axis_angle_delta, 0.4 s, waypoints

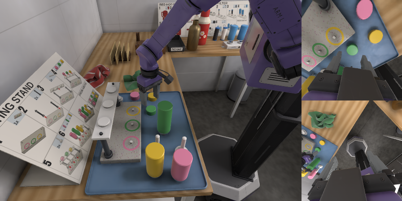R 394 -117 380, 0 0 -100, -41 -91 0, 94. L 490 248 88, 0 1 -100, -49 -87 0, 61. Camera 317 741 529, 25 -71 -66, -95 -32 -1

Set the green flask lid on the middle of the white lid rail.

right position: 0.0 0.0 0.0
left position: -0.2 -0.1 -6.2; rotation: -0.15 -0.75 0.65 0.2
